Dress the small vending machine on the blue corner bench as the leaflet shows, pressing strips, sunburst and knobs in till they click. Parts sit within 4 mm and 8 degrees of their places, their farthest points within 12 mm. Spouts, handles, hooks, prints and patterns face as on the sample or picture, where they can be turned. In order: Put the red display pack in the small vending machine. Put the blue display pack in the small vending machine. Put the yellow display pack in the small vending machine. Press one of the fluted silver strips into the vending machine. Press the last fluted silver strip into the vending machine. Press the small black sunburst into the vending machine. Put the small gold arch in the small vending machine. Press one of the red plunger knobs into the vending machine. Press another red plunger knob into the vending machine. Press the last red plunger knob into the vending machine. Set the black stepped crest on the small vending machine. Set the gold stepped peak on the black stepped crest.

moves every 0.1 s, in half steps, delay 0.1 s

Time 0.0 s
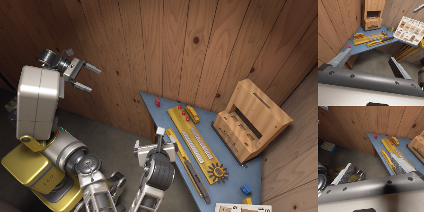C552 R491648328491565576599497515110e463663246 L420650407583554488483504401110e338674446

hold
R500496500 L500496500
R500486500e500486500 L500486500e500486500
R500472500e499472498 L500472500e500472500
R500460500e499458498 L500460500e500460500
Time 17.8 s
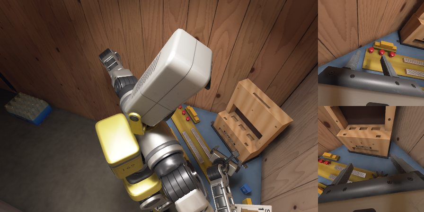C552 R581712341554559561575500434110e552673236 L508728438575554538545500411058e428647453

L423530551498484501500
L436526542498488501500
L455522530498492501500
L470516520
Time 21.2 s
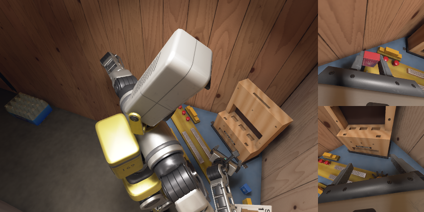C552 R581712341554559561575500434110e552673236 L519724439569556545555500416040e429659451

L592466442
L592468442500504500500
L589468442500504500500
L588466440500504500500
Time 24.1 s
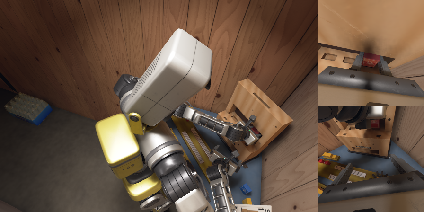C552 R581712341554559561575500434110e552673236 L620705368576555534540500409040e520684390

L501510502
L501512502
L503512500
L500512500
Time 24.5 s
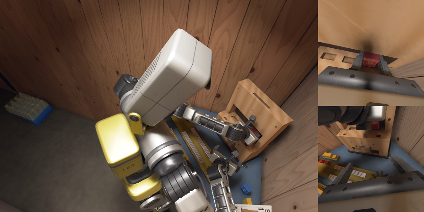C552 R581712341554559561575500434110e552673236 L621707368576556533541499409040e520684390

L500510500
L500512500
L500512500
L500512500
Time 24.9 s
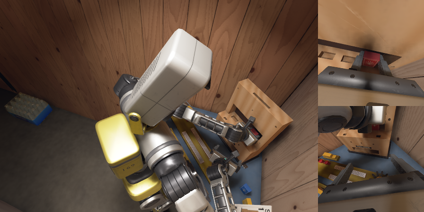C552 R581712341554559561575500434110e552673236 L621710368576556533540500409040e519685390

hold
hold
L500502500500500500510
hold
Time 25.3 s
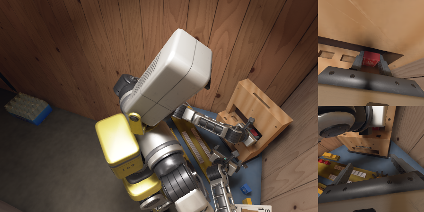C552 R581712341554559561575500434110e552673236 L621711368576556533540500409040e519685390

hold
L497498500
R506506495500504500500 L488490495
R515512487502510499500 L478484489
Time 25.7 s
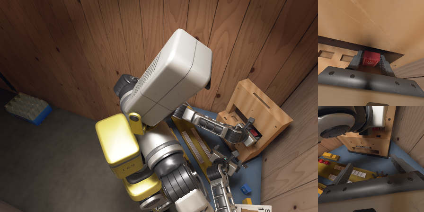C552 R581712341554559561575500434110e552673236 L621711368576555533540500409050e519685390

R526520478506518498500 L470478486498498501500
R535528471509522495500 L466476487495496504500
R540530470512526490500 L465478492488492507500
R540530470516526484500 L465484498481486511500
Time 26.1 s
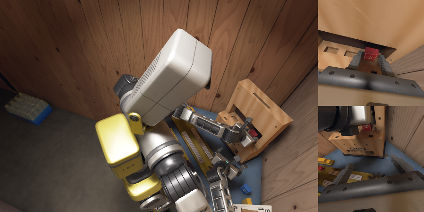C552 R586716337561556556567501426110e549675234 L615707365575557533541499409050e518687391

R535526473517524480500 L464490504476480515500
R529524476517524480460 L465492505473478517500
R526518478516526479460 L465492508473480517500
R525514480515526480460 L466494510473480517500
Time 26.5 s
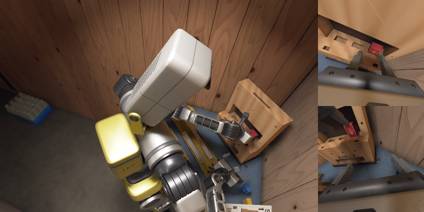C552 R593722331577541549553504415101e542682235 L607704366565569532553488416050e517688389

R522512482512528480467 L466496510473480517500e504496505
R518510485509530482500 L466498510471480519500e505494509
R516508484507532486500 L467498514471478519500e504494517
R514506486507534489500 L466500512470480517494e501496517
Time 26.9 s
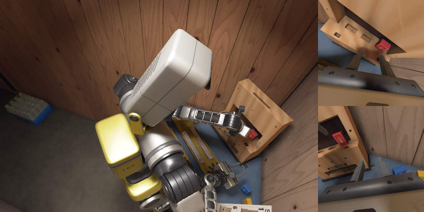C552 R599725327592524532532506405038e533694242 L599703368549584523568479430050e517688391

R511504485505536493500 L466500512470480517500e502496524
R510502487502536499500 L465502514471480519500e500494531
R507504486500536503500 L465502514473480517500e497498531
R504504486499536506500 L463504512472480516500e491502530
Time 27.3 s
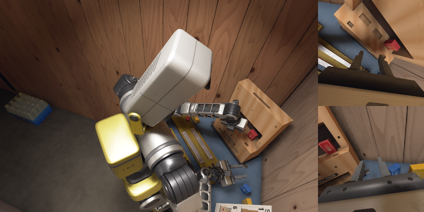C552 R601726324597519511510508401038e529700249 L593703370537592512579475444044e517687395

R503504487499536508500 L463506512469482516500e487508529
R503502487500534510500 L462506513469482516500e484510531
R503504487500534513500 L459510516469480516500e479512538
R501504489501534514500 L457512514470480514500e473512543
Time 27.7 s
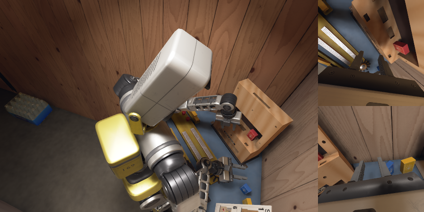C552 R602726321596525486484507402038e526707260 L585704373526597495589475462044e515688402

R501504489503532516500 L455514514470480514500e466514546
R500506487504532517500 L453518515469480513500e457518551
R500506487507532518500 L447526515468478511500e444524554
R500506490507530518500 L443534516469478510500e431524555
